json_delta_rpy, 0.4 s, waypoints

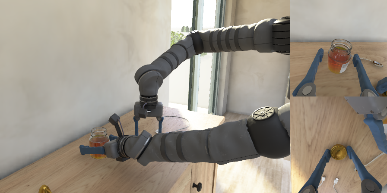R 481 -350 17, 0 0 -100, 97 -22 0, 59. L 661 -343 38, 51 -80 -31, -84 -54 0, 106. Camera 649 480 445, -18 -95 -27, -98 18 0

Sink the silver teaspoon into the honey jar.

{"right": {"position": {"x": 0.0, "y": -0.1, "z": 5.4}, "rotation": {"roll": 0.0, "pitch": 0.0, "yaw": 0.1}, "grip": 0.63}, "left": {"position": {"x": -3.3, "y": 4.6, "z": 3.1}}}
